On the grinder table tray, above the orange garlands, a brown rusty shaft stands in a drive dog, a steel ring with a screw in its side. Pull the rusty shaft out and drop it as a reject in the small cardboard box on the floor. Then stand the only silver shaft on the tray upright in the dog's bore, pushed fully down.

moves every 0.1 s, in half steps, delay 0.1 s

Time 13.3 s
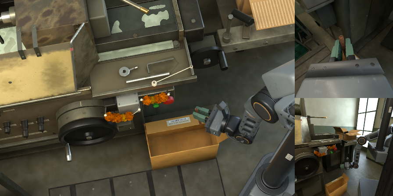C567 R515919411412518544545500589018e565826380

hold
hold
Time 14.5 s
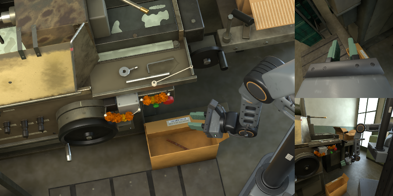C567 R510892391409538514517504598026e555788382

R486412438492472483500
R485410442492474483500
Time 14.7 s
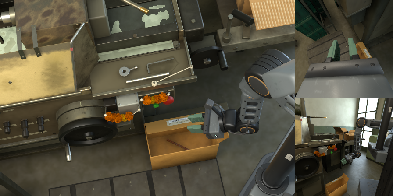C567 R509885387410543507510506599026e555781380

R488408447492474483500
R486406451492476483500
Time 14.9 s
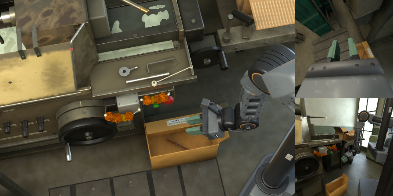C567 R507875381413549497501508600026e555769377

R485404457494478484500
R482404460494480484500
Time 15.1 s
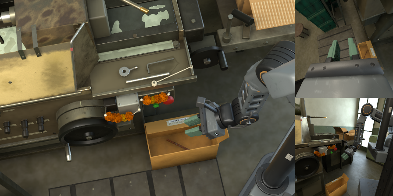C567 R506864376416554488493511599026e557757372

R478402467495480482500
R472404474496480482500
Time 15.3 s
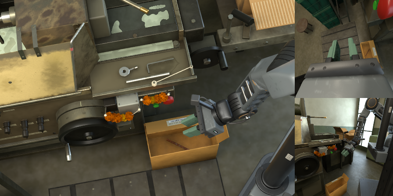C567 R504853372421558481487514598026e561746366

R463408482498482483500
R456416492500484484500
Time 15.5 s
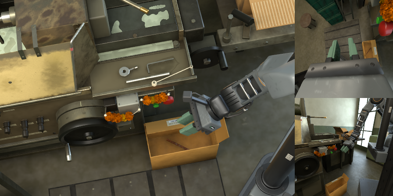C567 R501842370427563475481516597026e565737360

R449426505502486484500
R444432514505488483500
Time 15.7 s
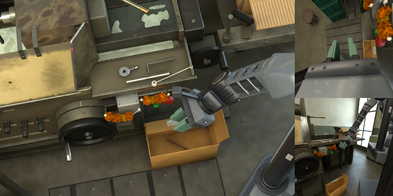C567 R495831370433569471476516596026e570730354

R440442523507490481500
R435448532508492479500
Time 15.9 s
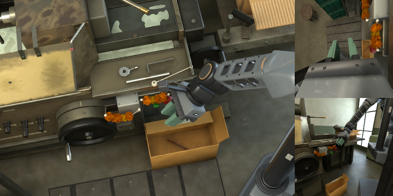C567 R490826372438572471474516595026e570730353

R435458540509494475500
R435466547512494472500
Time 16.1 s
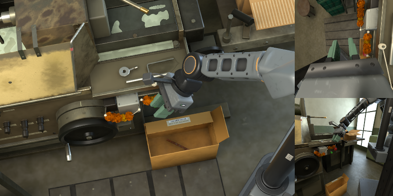C567 R483820376444578471472515595026e568731352

R443478551515496469500
R453490551517500467500
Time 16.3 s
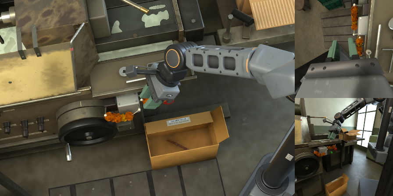C567 R476816382454585474471514595026e564734354

R465500551517502467500
R474508549517504467500
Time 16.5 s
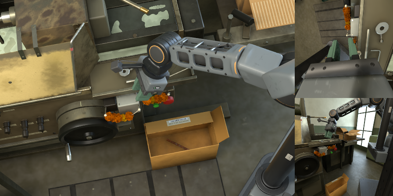C567 R472815387465591479473511596026e559740356

R483516547519504468500
R490520543520504470500
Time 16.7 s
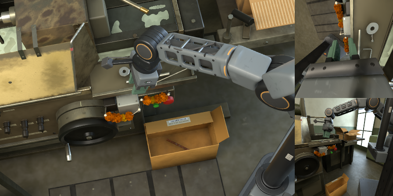C567 R470817393477596486476509597026e553748358

R496520538521506475500
R499522535518506478500
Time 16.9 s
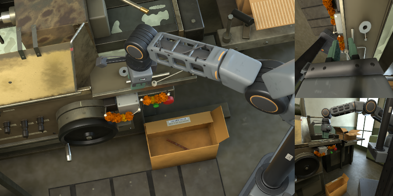C567 R469819397487599493478504597026e549756359

R499518525515504483500
R500514516511502489500
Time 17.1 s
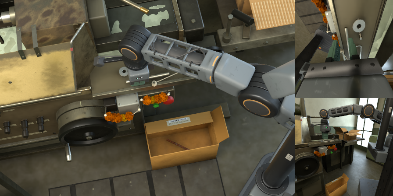C567 R470821401495600500480499598026e546763360

R500508508
R498504501502500499500
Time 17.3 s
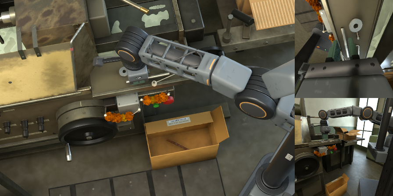C567 R470822402498600504481496598026e544767360

R498502499
hold
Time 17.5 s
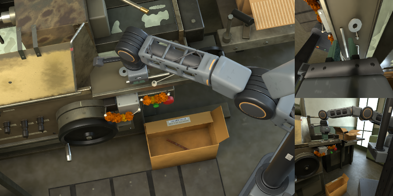C567 R470822403499600504481496598026e544767360

hold
hold
hold
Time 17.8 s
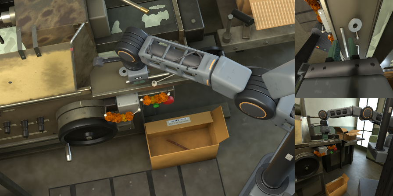C567 R470822403499600504481496598026e544767360

R496504499
hold
R496504499
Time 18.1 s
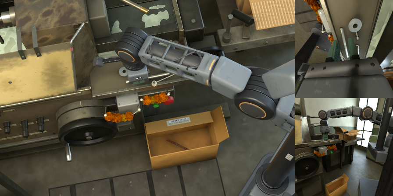C567 R470822403498600504481496598026e544767360

R496502499
hold
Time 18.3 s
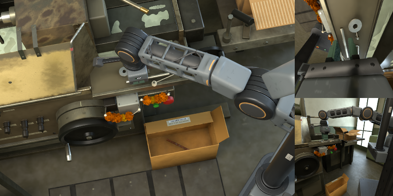C567 R470822403498600504481496598026e544767360

hold
R498504499500500500491
R499508502
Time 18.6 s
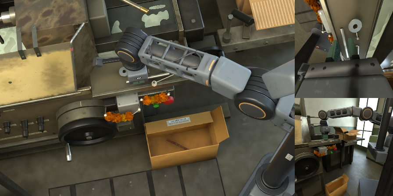C567 R470822403498600504481496598026e544767360

R501512502
R501514502
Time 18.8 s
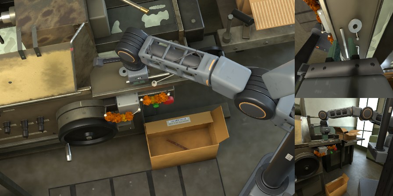C567 R470823403498600504481496598026e544767360

R501512502
R502512501501502498500
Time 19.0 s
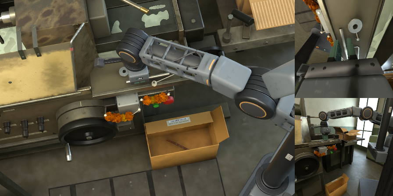C567 R470824403498600504481496598017e544767360

R502512501
R500512500
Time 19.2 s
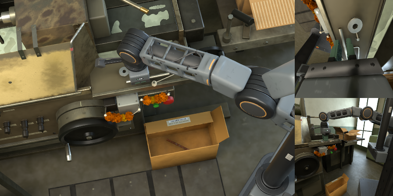C567 R471825403499600504482496598017e545767360

R498512501
R498514501
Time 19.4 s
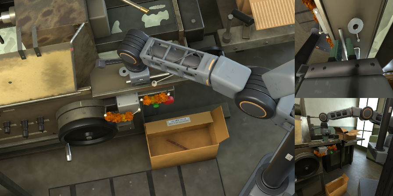C567 R471826403499600504482496598017e545767360

R498514499
R498514499
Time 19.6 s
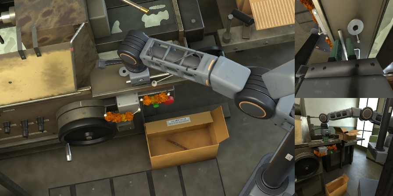C567 R471828404499600504482496598017e544767361

R498514499
R498514499
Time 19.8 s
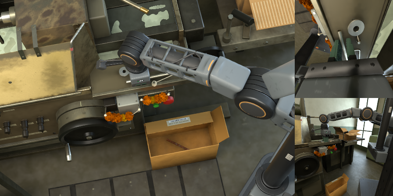C567 R471829404499600504482496598017e544768361

R498512499
R498502499
hold
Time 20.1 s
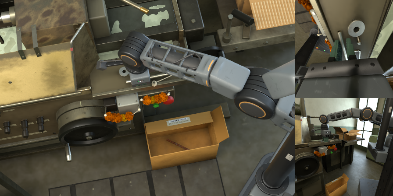C567 R471829404499600504482496598017e544768361

hold
hold
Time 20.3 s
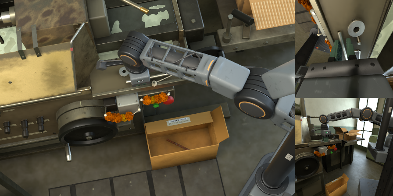C567 R471829404499600504482496598017e544768361

R496502499
hold
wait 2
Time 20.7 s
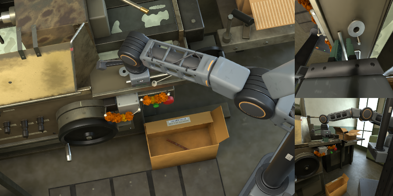C567 R471829404499600504482496598017e544768361

R498500499500500500483
hold
hold
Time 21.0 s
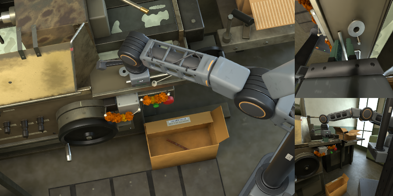C567 R471829404499600504482496598017e544768361

hold
hold
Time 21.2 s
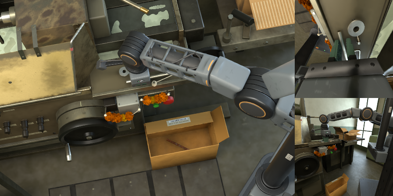C567 R471829404499600504482496598010e544768361

hold
hold
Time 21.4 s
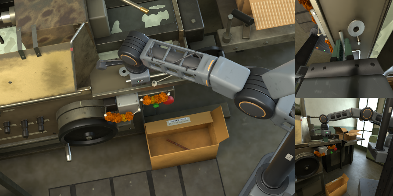C567 R471829404499600504482496598009e544768361

hold
R496498499
R498486499
R496468499499500502500
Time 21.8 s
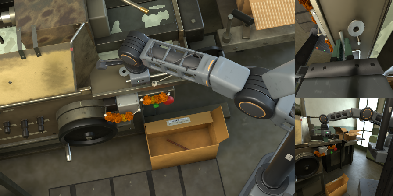C567 R471829404499600504482496598009e544768361

R492452500498502506500
R483450502498504514500
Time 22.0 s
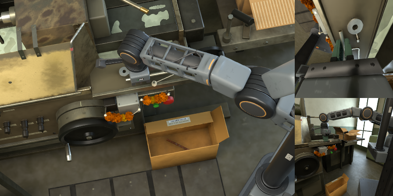C567 R471824404498600504482496598009e545766361

R474462503499504525500
R467472506497506532500
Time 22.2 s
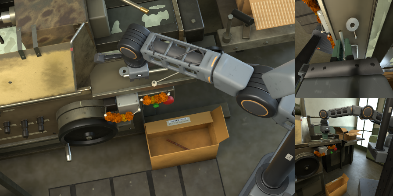C567 R469819404494600503483496599009e546764361

R465476505497506534500
R467476506497506534500
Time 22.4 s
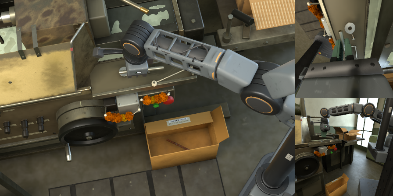C567 R466816405482598503486495599009e548760361

R470476504496508536500
R472476505496508536500
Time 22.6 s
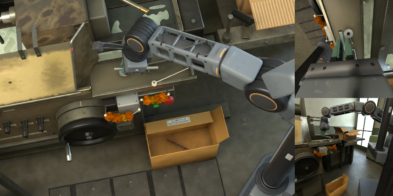C567 R462813406466594502490494599009e551754361

R476478506499508535500
R476478506499506535500
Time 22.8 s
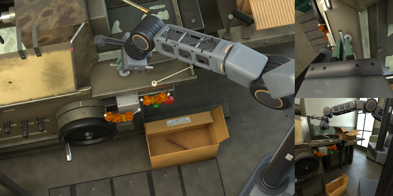C567 R460811406456590502493494600009e552752361

R478478504497506534500
R480480505497508534500
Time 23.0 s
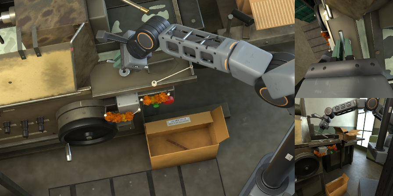C567 R457808407445583503496494600009e554749360

R480482505496508536500
R482484505497506534500
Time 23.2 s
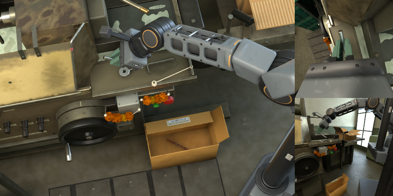C567 R455806408434575504500495600009e556746360

R482484505497506532500
R484486504498506531500
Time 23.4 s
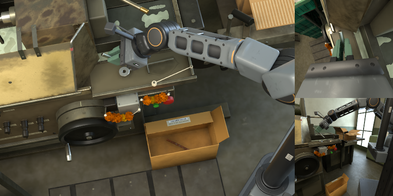C567 R454804408425566504503496600009e557745360

R487488503498506529500
R489494503497506526500
